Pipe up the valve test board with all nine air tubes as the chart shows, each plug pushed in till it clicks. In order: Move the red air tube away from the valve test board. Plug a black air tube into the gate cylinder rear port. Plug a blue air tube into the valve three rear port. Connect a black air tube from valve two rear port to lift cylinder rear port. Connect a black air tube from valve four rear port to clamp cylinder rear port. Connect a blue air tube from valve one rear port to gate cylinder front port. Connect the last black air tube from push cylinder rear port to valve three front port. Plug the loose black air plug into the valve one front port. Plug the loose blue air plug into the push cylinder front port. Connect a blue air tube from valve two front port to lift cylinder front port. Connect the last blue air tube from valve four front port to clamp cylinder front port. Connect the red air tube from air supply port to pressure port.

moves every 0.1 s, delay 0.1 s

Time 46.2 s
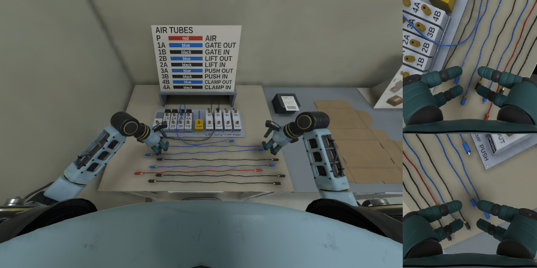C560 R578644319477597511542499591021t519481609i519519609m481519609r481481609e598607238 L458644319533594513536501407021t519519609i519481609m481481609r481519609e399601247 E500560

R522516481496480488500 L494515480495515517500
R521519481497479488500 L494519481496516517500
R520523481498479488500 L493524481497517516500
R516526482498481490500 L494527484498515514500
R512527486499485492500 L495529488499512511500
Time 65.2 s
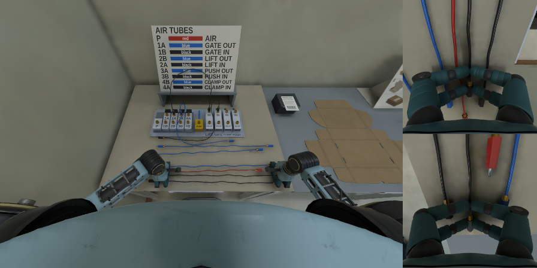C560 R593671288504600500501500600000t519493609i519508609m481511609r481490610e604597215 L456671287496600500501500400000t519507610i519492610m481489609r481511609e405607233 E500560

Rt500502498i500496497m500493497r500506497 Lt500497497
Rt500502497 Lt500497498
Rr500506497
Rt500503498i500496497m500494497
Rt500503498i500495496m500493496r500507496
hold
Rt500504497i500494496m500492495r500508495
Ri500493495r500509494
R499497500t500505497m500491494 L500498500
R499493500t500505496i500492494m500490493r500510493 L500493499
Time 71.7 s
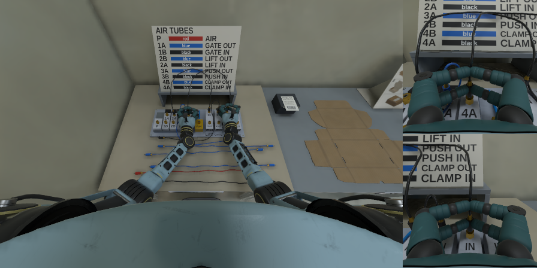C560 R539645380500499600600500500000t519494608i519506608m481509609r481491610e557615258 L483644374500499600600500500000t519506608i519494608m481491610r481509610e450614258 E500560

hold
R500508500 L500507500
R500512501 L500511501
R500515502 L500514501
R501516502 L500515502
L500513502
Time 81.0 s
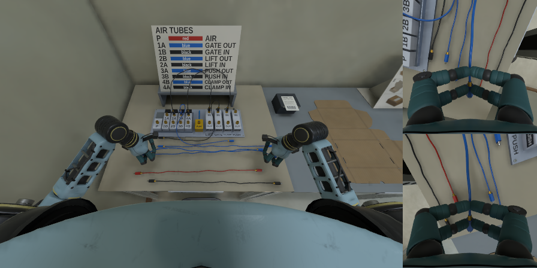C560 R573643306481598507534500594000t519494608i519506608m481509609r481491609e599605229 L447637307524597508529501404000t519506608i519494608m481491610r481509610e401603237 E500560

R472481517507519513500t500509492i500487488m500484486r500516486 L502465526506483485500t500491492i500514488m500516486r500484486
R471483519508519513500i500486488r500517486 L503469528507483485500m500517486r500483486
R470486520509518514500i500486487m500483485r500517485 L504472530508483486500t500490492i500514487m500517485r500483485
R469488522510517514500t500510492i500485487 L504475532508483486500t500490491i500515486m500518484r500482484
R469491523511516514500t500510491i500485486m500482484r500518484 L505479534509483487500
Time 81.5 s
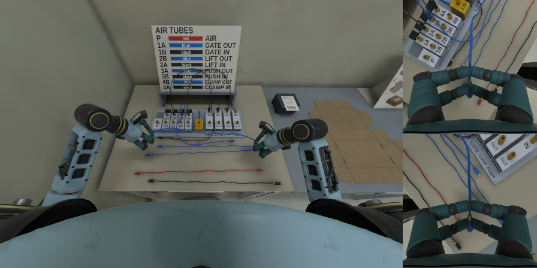C560 R561635314467592524559500581000t519494608i519506608m481509609r481491609e590611230 L449624319540589524551500414000t519506608i519494608m481491610r481509610e405606239 E500560

R469493524513515514500 L506483535510483487500m500518483r500482483
R469496524515514514500 L506487535511483488500
R469498524516513514500 L506490535511483489500
R470500524517511515500 L505494535512483489500e525512501
R471501524517510515500 L505498535513483489500
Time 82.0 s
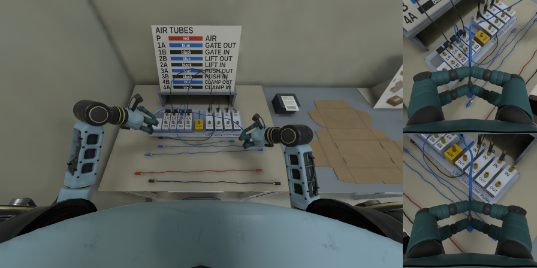C560 R548633326458577547574500567000t519494608i519506608m481509609r481491609e577615228 L451617334546576546571500429000t519506608i519494608m481491610r481509610e412610243 E500560

R474502524518509514500 L505502534514483490500
R475503524519509513500 L505506532514483490500
R476504523520509513500 L504508529515483491500
R478505522520509513500 L503510527515484491500
R479505521520509512500 L502512525516484492500
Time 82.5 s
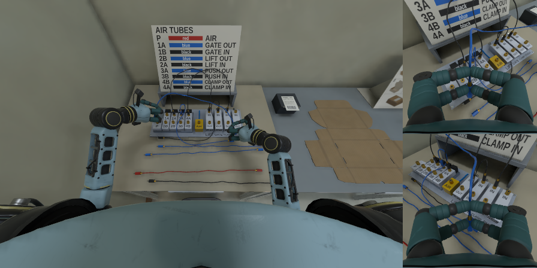C560 R537633337452553570582501557000t519494608i519506608m481509609r481491609e565616223 L453618349542559569585500448000t519506608i519494608m481491610r481509610e423615241 E500560

R482505521520509511500 L502514523517484493500
R483505520520511510500 L501516522517484494500
R486505520519513509500 L501518520517484494500
R487504519518515508500 L500518519518485495500
R489504518517517507500 L500520517518485495500t500490491i500515486
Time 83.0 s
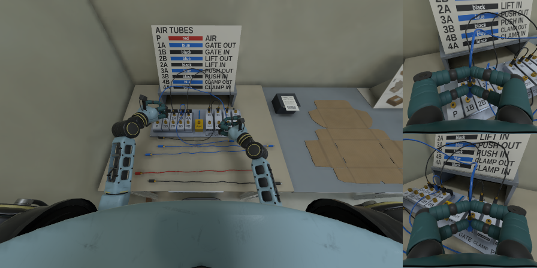C560 R529634347457523587590500544000t519494608i519506608m481509609r481491609e559616222 L453624360530536588595500468000t519506608i519494608m481491609r481509610e435617237 E500560

R491505517515519505500 L499521517518484496500
R494507517512521503500e515503526 L499523517518484497500
R496508518509522501500 L500525518518484498500
R496509519507522500500 L499527518517485499500
R496511518505519500500 L498527518513487499500
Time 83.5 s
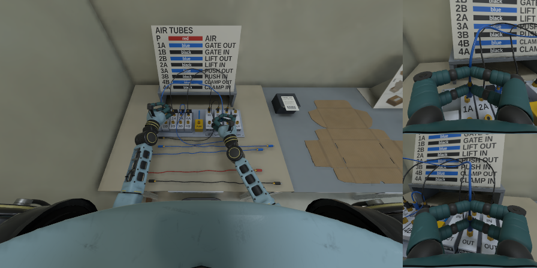C560 R526636355483504598599500517000t519495608i519506608m481509609r481491609e564617231 L452632369511511599599500489000t519506608i519494608m481491609r481509610e442618237 E500560

R496511516503515500500 L498524516510490500500
R498508510 L499515510
hold
hold
hold
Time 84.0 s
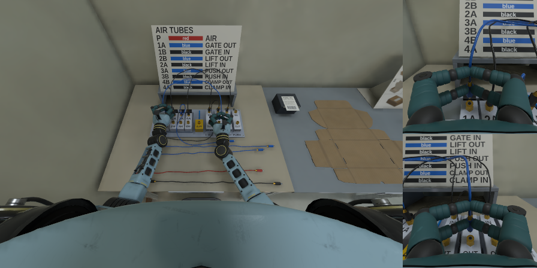C560 R526640360499500600600500501000t519495608i519506608m481509609r481491609e557617238 L451640374500500600600500500000t519505608i519494608m481491610r481509610e442617246 E500560

hold
hold
R501506498 L500505499
R501512497m500482483 L500510498
R501513497r500518483 L500511497
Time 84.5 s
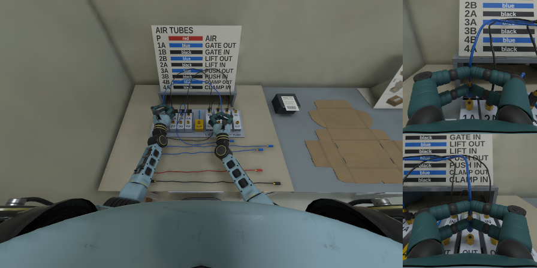C560 R526641360499500600600500501000t519495608i519506608m481509610r481491610e557617239 L451640374500500600600500500000t519505608i519494608m481491610r481509610e442617246 E500560

R501511498 L500510498
R500509499 L500508499
R501509499 L500508499
R501507499
L500505499
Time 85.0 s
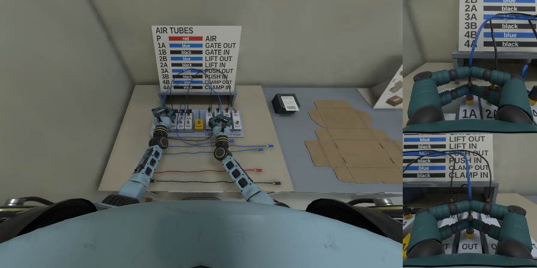C560 R526645360499499600600500501000t519495608i519506608m481509610r481491610e558618242 L451644374500499600600500500000t519505608i519494608m481491610r481509610e440617248 E500560

hold
hold
hold
R501509500 L501508500
R501513501 L501513501
R501516501 L501515501
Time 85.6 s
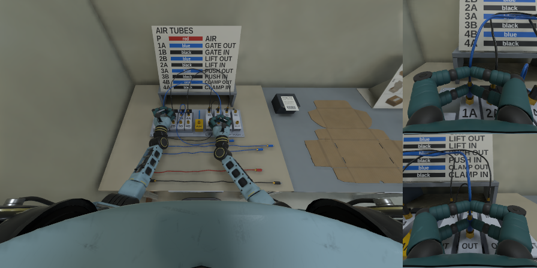C560 R526645361500499600600500500000t519495608i519506608m481509610r481491610e558618243 L451644374500499600600500500000t519505608i519494608m481491610r481509610e440617250 E500560

R501515502 L500516501
R501514501 L500513501
hold
hold
hold
hold
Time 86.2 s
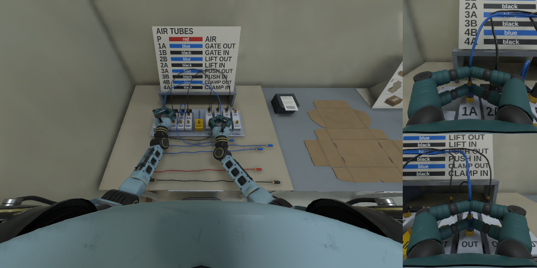C560 R526647362500499600600500500000t519495608i519506608m481509610r481491610e558617247 L451646376500498600600500500000t519505608i519494608m481491610r481509610e439616254 E500560

R501507500t500508493i500487488m500484485r500516485 L501507500t500492492i500513488m500516485r500484485
R501502500t500500497i500497494m500493492r500507492 L501502500t500500497i500504495m500507493r500493493
R501501500t500490501i500508500m500505498r500495498 L501500500t500509500i500492500m500495498r500505498
R501500498t500489502i500513502m500509500r500491500 L501500498t500511501i500487501m500491499r500509499
R501498488500499500500t500489503i500512503m500510501r500490501 L500497487500500500500t500511502m500490500r500510500
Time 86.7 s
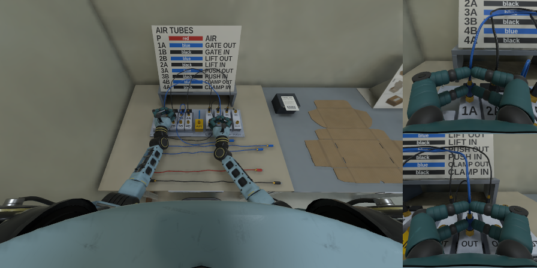C560 R526647360499501600600500501003t519489607i519509607m481511608r481489608e558617243 L451646374500500600600500500003t519510607i519491607m481489608r481511608e440616249 E500560

R501495476500496500500r500493501 L501494473498501500500m500493501r500507501
R502491465499490500500t500498500m500503500r500497500 L502489462493505500500t500502501i500497501m500497501r500503501
R503488462497484500500 L504486459488509501500
R505487463494480499500r500501500 L505486463484512502500
R506487465492479498500 L505488469482513502500m500501500
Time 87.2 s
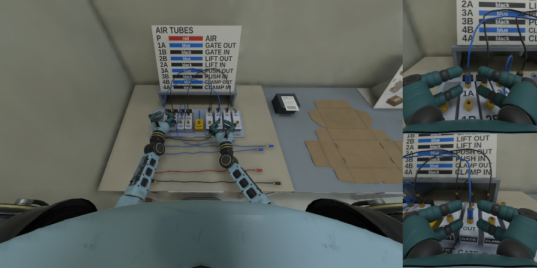C560 R526644350488504599599500512021t519482609i519518609m481519609r481481609e565617233 L452643362506510599600500494021t519518609i519482609m481481609r481519609e441618237 E500560

R508487467489480497500 L505490474481513503500r500499500
R511486469488481496500 L504492477481513503500
R515487471486483495500e459490458 L503494477482513504500
R520490473484485493500e462491470 L502495478482514505500
R524494475482487492500e476494483 L502496478482514506500
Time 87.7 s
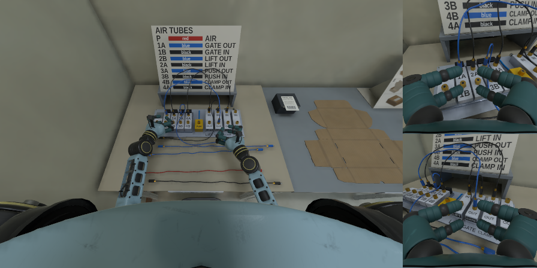C560 R530639337462521590592500539021t519482609i519519609m481519609r481482609e565613215 L454640352523536590597500475021t519518609i519482609m481482609r481518609e443617226 E500560

R527497478481488490500 L503496479482514506500
R528497480481489490500 L503497478482514507500
R529497481482489489500 L502497478482514507500
R528497481482489489500 L501498477483515508500
R528498482483488488500 L499499476484515509500
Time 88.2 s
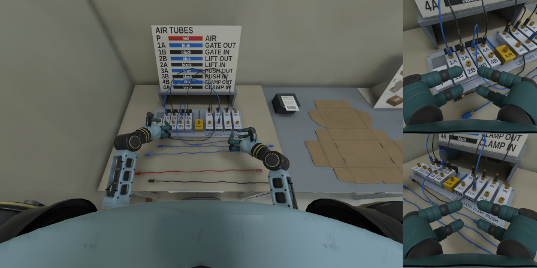C560 R540638327452549573584500555021t519482609i519519609m481519609r481482609e563612210 L456639342535560572590500456021t519518609i519482609m481482609r481518609e436616226 E500560

R529499482483488487500 L499500475484516509500
R529500481484487487500 L498500474485516510500
R529500480485487487500 L497501473486516510500
R528501480485486487500 L496502472486517511500
R528502479486486486500 L496503470487517511500
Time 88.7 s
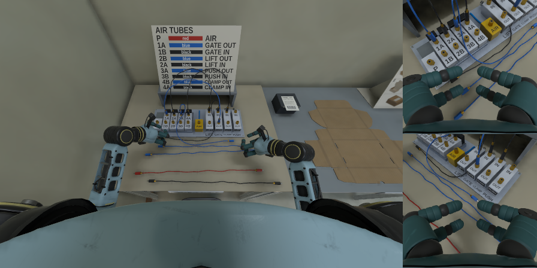C560 R552638318452572551573500569021t519482609i519519609m481519609r481482609e577611215 L455640330539578550578501438021t519518609i519482609m481482609r481518609e426615229 E500560

R527503478487485486500 L496503470488518511500
R527504477489484486500 L495505468489517511500
R527505476489483486500 L495506467489518512500
R526506475490483486500 L495507466490518512500
R526507474491483486500 L494508466491519512500
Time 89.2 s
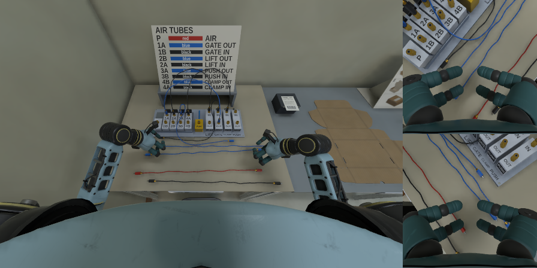C560 R564640309460587527555499583021t519482609i519519609m481519609r481482609e591607219 L454642317534590527560501420021t519518609i519482609m481482609r481518609e417612231 E500560

R525508474492483486500 L494509465492519512500
R524509472493482486500 L494510463493519512500
R523511471493482485500 L495511462493519513500
R522513469494482485500 L495512461494519513500
R521515468495482485500 L495514461495519513500
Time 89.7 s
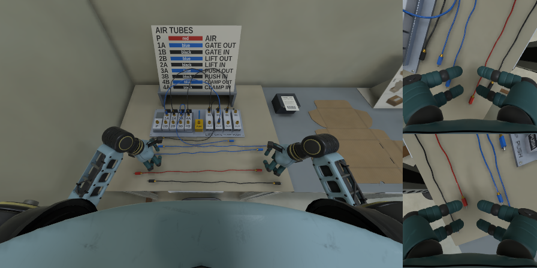C560 R574645297474596509533500595021t519482609i519519609m481519609r481482609e601601217 L451646302522597510536501407021t519518609i519482609m481482609r481518609e409608228 E500560

R521517467496482485500 L495516460496520512500
R520522465497481485500 L495520459497520512500
R519526465498482486500 L496524461498519512500
R515529470499486488500 L497526468498516511500
R510527479499490491500 L499526477499512508500
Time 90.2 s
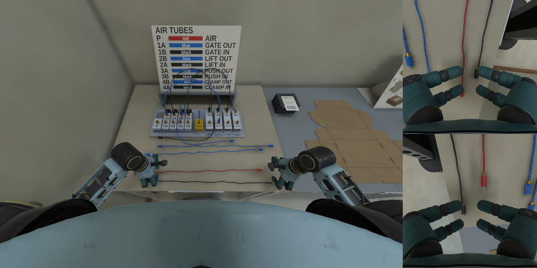C560 R583654283494600501507500600021t519482609i519519609m481519609r481482609e606592210 L449654285505600501509501400021t519518609i519482609m481482609r481518609e402603223 E500560

R505519488 L499518487
R502510495 L499510495
hold
hold
L500500500500500500500
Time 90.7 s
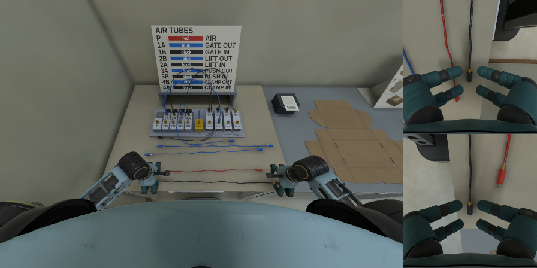C560 R586660279500600500500500600021t519482609i519519609m481519609r481482609e607589207 L449660281500600500501500400021t519518609i519482609m481482609r481518609e401601221 E500560

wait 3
R500500501 L500500500
hold
L500500500
hold
hold
R498512499500501497500t500501499i500498499m500499499r500502499 L500512500500501502500t500499499i500502499m500502499r500498499
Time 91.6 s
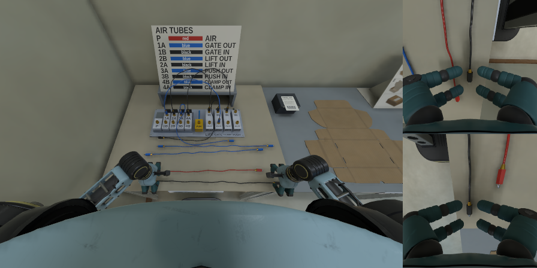C560 R586660279500600500500500600021t519482609i519519609m481519609r481482609e607590208 L449660281500600500501500400021t519518609i519482609m481482609r481518609e401601221 E500560

R497524499500501496500t500504498i500494497m500494497r500506497 L499524500500502504500t500496498i500506497m500506497r500494497
R497530499500501496500t500501499i500498499m500498499r500502499 L499530500500502504500t500498499i500502499m500502499r500498499
R499526500t500504498i500494497m500494497r500506497 L499526500t500496498i500506497m500506497r500494497
R499518500t500500501i500499501m500500501r500501501 L500519499t500499500i500501500m500501500r500499500
R500512499t500503499i500495498m500496498r500504498 L500512499t500497499i500504498m500504498r500496498
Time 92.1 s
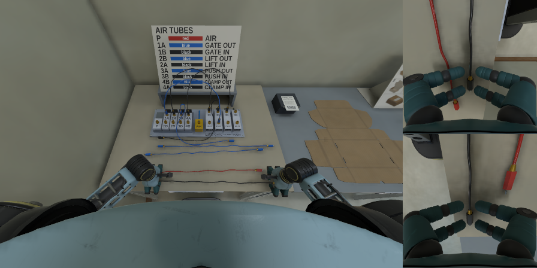C560 R585668279504600499501500600014t519484607i519515607m481515607r481486607e605593209 L448668281496600500499500400014t519515608i519485607m481486607r481514607e403603222 E500560

Rt500500501i500500501m500500501r500500501 Lt500501501i500498502m500498502r500502502
Rt500500501i500502502m500501502r500498502 Lt500501501
Rt500499502m500502503 Lt500502502
R499500500
Lm500499501r500501501
hold
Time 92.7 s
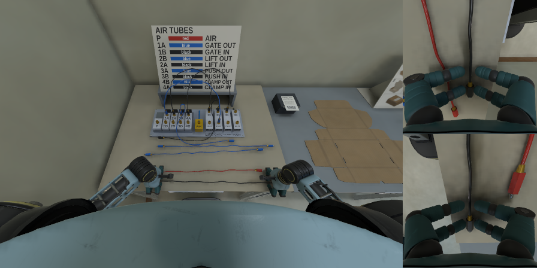C560 R585671279504600500501500600013t519485609i519514609m481515609r481486609e604594210 L449671281496600500499500400014t519515609i519485609m481485609r481515609e404604222 E500560

Rt500505500i500495500m500495500r500505500 Lt500495500i500504501m500505501r500495501
Lm500505500r500495500
Rt500505500i500495500m500495500r500505500 Lt500495500i500505500m500505500r500495500
Rt500505500i500495500 Lt500495500i500505500m500505500r500495500
Rt500505500i500495500m500500499r500499500 L500501500t500495500i500505500m500500499r500500499
Rt500505500i500495500m500501499 Lt500495500i500505500m500500499r500500499
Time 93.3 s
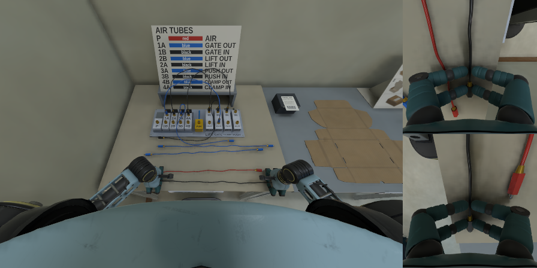C560 R585671279504600500501500600001t519491609i519509609m481511610r481490609e604594210 L449671281496600500499500400003t519509609i519490609m481490610r481510610e404604222 E500560

Rt500502498i500496497m500494497r500506497 Lt500499499i500502499m500504498r500496498
Rt500502497m500493497r500507497 Lt500498498i500504497m500507497r500493497
R500500500i500496496 Lt500498497
Rt500503498
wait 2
R500495500 L500495500
